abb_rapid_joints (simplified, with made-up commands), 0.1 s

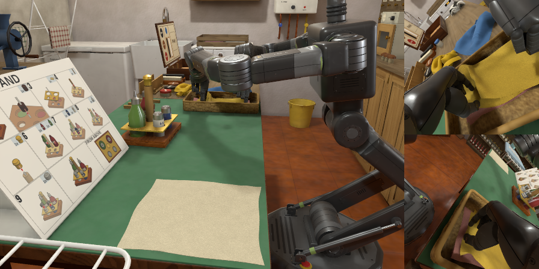R joints 72 55 -69 128 91 -63 -23, 346 -103 22, 0 0 -100, -1 100 0, 9, tips 15 30 124, 15 64 126, 6 44 74, -10 40 66, -21 39 59. L joints 89 14 -83 76 99 -60 -34, 522 -81 25, 0 0 -100, 0 100 0, 13, tips 15 -27 124, 15 -67 126, 7 -43 74, -10 -40 66, -21 -39 60. Torso joints 192. Base. Camera 328 1237 385, 14 -92 -36, -99 -15 0
T_ROB_R: MoveAbsJ [72.2,55.3,-69.5,128.4,91.3,-63.2,-23.3], v10, fine, tool0;
T_ROB_R: g_MoveTo 8.8;
T_ROB_R: Set_thumb [15.0,29.8,124.4];
T_ROB_R: Set_index [15.3,63.5,125.8];
T_ROB_R: Set_middle [6.4,43.7,74.2];
T_ROB_R: Set_ring [-9.6,40.0,66.3];
T_ROB_R: Set_little [-21.3,39.2,59.5];
T_ROB_L: MoveAbsJ [89.0,13.5,-83.0,75.6,99.2,-60.0,-33.5], v10, fine, tool0;
T_ROB_L: g_MoveTo 13.4;
T_ROB_L: Set_thumb [15.1,-26.9,123.9];
T_ROB_L: Set_index [14.8,-67.2,125.8];
T_ROB_L: Set_middle [6.6,-43.4,73.8];
T_ROB_L: Set_ring [-10.1,-40.4,66.1];
T_ROB_L: Set_little [-21.4,-39.1,59.8];
Set_torso [192.2];
Set_base [0.0,0.0,0.0];

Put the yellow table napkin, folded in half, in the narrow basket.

T_ROB_R: MoveAbsJ [72.2,55.3,-69.5,128.4,91.3,-63.1,-23.3], v10, fine, tool0;
T_ROB_R: g_MoveTo 9.8;
T_ROB_R: Set_thumb [14.9,29.9,125.0];
T_ROB_R: Set_index [14.8,63.7,125.7];
T_ROB_R: Set_middle [6.3,43.7,73.7];
T_ROB_R: Set_ring [-9.7,40.1,66.5];
T_ROB_R: Set_little [-20.9,39.2,59.0];
T_ROB_L: MoveAbsJ [88.8,13.5,-83.0,75.3,99.2,-59.9,-33.8], v20, fine, tool0;
T_ROB_L: g_MoveTo 13.3;
T_ROB_L: Set_thumb [15.2,-26.9,124.0];
T_ROB_L: Set_index [14.6,-66.8,125.8];
T_ROB_L: Set_middle [6.5,-43.1,73.9];
T_ROB_L: Set_ring [-10.5,-40.8,65.6];
T_ROB_L: Set_little [-21.1,-39.1,59.4];
Set_base [0.0,0.1,0.0];
